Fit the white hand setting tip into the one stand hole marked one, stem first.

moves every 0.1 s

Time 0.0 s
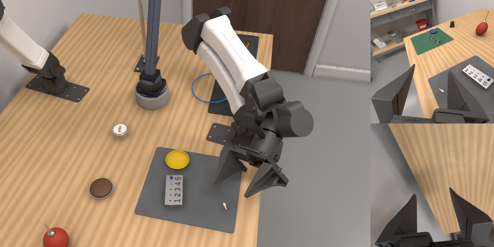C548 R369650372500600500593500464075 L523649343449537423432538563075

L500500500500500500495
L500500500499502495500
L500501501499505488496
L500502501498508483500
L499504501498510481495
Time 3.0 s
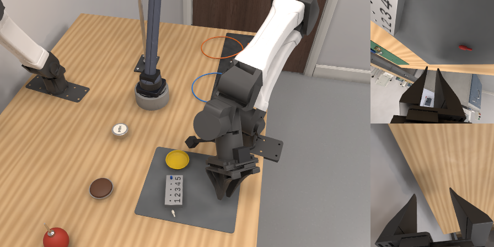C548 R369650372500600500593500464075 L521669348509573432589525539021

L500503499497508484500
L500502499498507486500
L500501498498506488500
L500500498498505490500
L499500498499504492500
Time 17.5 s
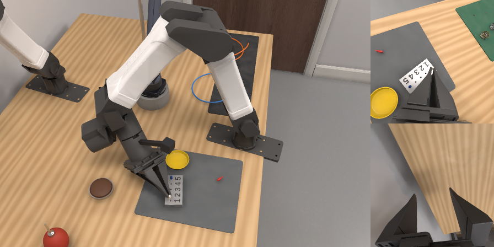C548 R369650372500600500593500464075 L491671351539578452423500436005

L501505502
L501505502
L500504501
L500504501
hold
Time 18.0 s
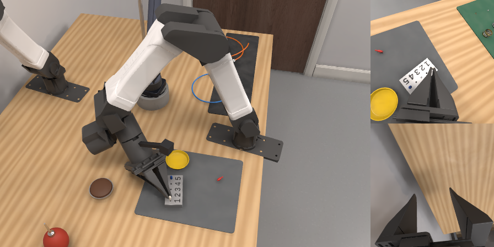C548 R369650372500600500593500464075 L491673351541578452423501437005

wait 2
L501502501
L501503501
hold
L500503501
L500504501501499500500
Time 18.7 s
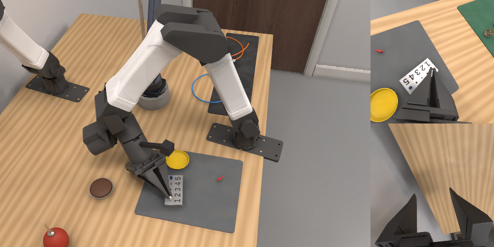C548 R369650372500600500593500464075 L491673351541578452423501437005

L499504501
L499504502501499501500
hold
hold
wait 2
L500504502
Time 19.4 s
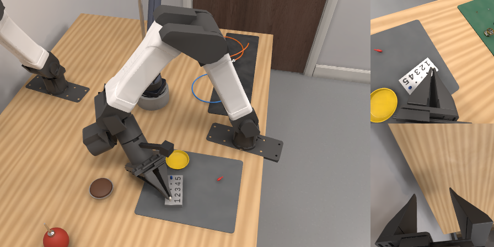C548 R369650372500600500593500464075 L491674351541578452423502436005

hold
L499504502
L499504502
L500504502
hold
hold
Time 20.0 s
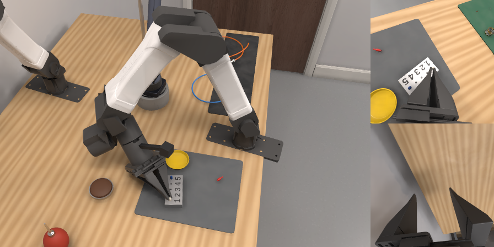C548 R369650372500600500593500464075 L491675351541578452423502437005

L499503502502499501513
hold
hold
hold
L497501501501499502504
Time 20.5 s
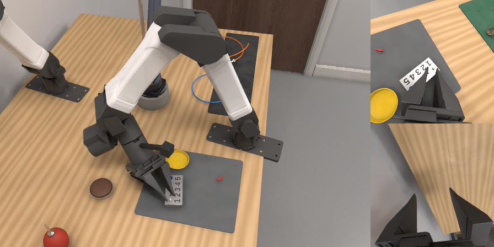C548 R369650372500600500593500464075 L492675352542578453423503436018

L497491502
L496478504500500502514
L496469505500500501500
L495467506500500500514
L494467508
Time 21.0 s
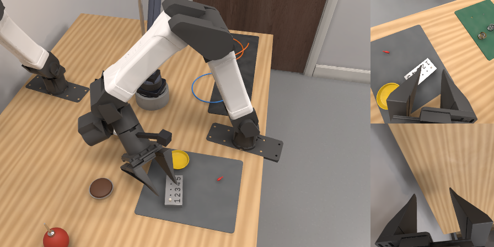C548 R369650372500600500593500464075 L490665353541578453423502436050

L494469508
L496479506
hold
L500497502
L500498501501499501500
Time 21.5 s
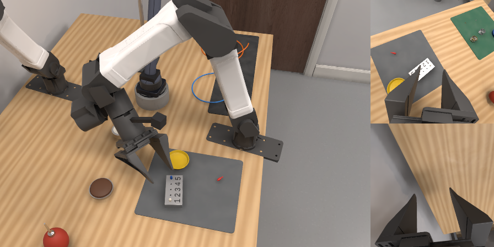C548 R369650372500600500593500464075 L488657355541578453423502436050

L500499501
hold
hold
hold
hold
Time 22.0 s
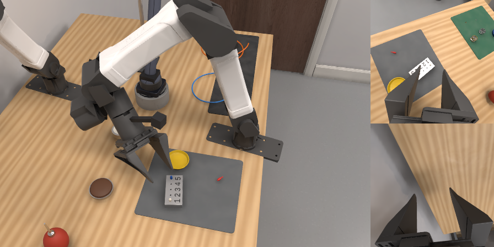C548 R369650372500600500593500464075 L488657355541579453423502436050

hold
hold
hold
hold
hold
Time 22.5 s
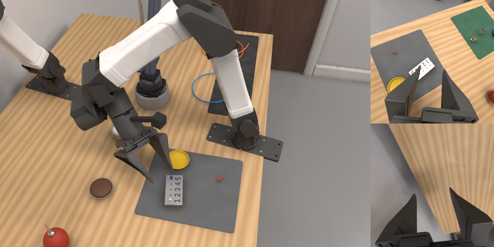C548 R369650372500600500593500464075 L488657355541579453423502436050

done
